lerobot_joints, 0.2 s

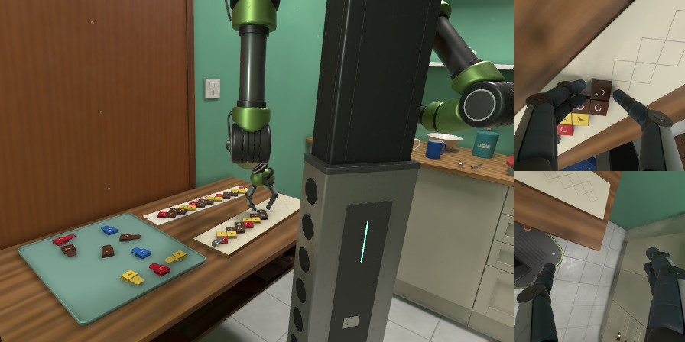R joints -8 -56 141 19 -85 30, 202 -179 215, 56 0 -83, 72 -49 48, 126, tips 0 -75 146, 12 74 147, -12 74 147. L joints -13 -16 95 41 -78 87, 326 89 48, 0 0 -100, -14 -99 0, 38, tips 0 28 145, 12 -27 147, -12 -27 146. Torso joints 799. Base. Camera -775 474 570, 90 -30 -31, -30 -95 5
{"right_j1.pos": -7.9, "right_j2.pos": -55.9, "right_j3.pos": 141.3, "right_j4.pos": 18.9, "right_j5.pos": -85.2, "right_j6.pos": 30.2, "right_grip.pos": 100, "right_thumb_x.pos": 0.0, "right_thumb_y.pos": -74.9, "right_thumb_z.pos": 145.6, "right_index_x.pos": 11.5, "right_index_y.pos": 73.7, "right_index_z.pos": 146.7, "right_middle_x.pos": -11.5, "right_middle_y.pos": 73.7, "right_middle_z.pos": 146.7, "left_j1.pos": -13.3, "left_j2.pos": -15.9, "left_j3.pos": 95.5, "left_j4.pos": 40.9, "left_j5.pos": -78.5, "left_j6.pos": 87.2, "left_grip.pos": 30, "left_thumb_x.pos": 0.0, "left_thumb_y.pos": 28.4, "left_thumb_z.pos": 145.4, "left_index_x.pos": 11.5, "left_index_y.pos": -27.3, "left_index_z.pos": 146.7, "left_middle_x.pos": -11.5, "left_middle_y.pos": -27.0, "left_middle_z.pos": 146.5, "t1.pos": 799.3, "forward.pos": 0.0, "left.pos": 0.0, "turn_left.pos": 0.0}

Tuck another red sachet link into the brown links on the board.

{"right_j1.pos": -8.0, "right_j2.pos": -55.9, "right_j3.pos": 141.3, "right_j4.pos": 18.8, "right_j5.pos": -85.1, "right_j6.pos": 30.2, "right_grip.pos": 100, "right_thumb_x.pos": 0.0, "right_thumb_y.pos": -74.8, "right_thumb_z.pos": 145.6, "right_index_x.pos": 11.5, "right_index_y.pos": 73.6, "right_index_z.pos": 146.8, "right_middle_x.pos": -11.5, "right_middle_y.pos": 73.6, "right_middle_z.pos": 146.8, "left_j1.pos": -4.3, "left_j2.pos": -19.0, "left_j3.pos": 100.9, "left_j4.pos": 40.6, "left_j5.pos": -80.1, "left_j6.pos": 89.0, "left_grip.pos": 30, "left_thumb_x.pos": 0.0, "left_thumb_y.pos": 28.4, "left_thumb_z.pos": 145.4, "left_index_x.pos": 11.5, "left_index_y.pos": -27.3, "left_index_z.pos": 146.6, "left_middle_x.pos": -11.5, "left_middle_y.pos": -27.0, "left_middle_z.pos": 146.4, "t1.pos": 799.3, "forward.pos": 0.2, "left.pos": 0.1, "turn_left.pos": 0.0}
